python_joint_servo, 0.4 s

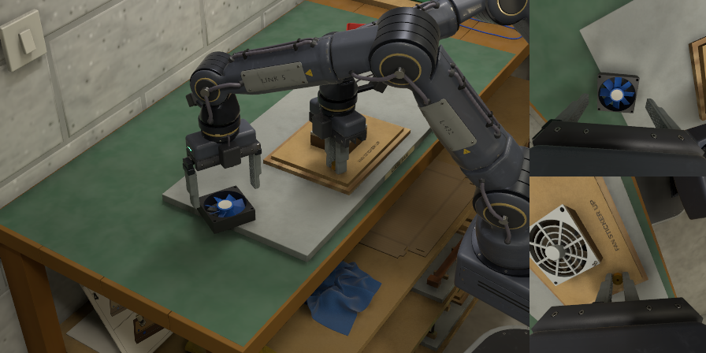R joints -53 67 9 50 -19 80 -13, 382 269 49, 0 0 -100, -97 22 0, 18. L joints 21 23 -9 75 -15 73 -45, 453 485 74, 0 0 -100, -33 -94 0, 104. Torso joints 425. Base. Camera -466 1275 986, 58 -56 -59, -71 -70 -4
right.servo_j([-0.931, 1.175, 0.161, 0.880, -0.334, 1.403, -0.223])
right.gripper.move(0.018)
left.servo_j([0.367, 0.401, -0.159, 1.312, -0.257, 1.268, -0.791])
left.gripper.move(0.104)
torso.move(0.425)
base.move(0.000, 0.000, 0.000)

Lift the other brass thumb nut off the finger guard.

right.servo_j([-0.930, 1.177, 0.161, 0.877, -0.334, 1.406, -0.224])
right.gripper.move(0.034)
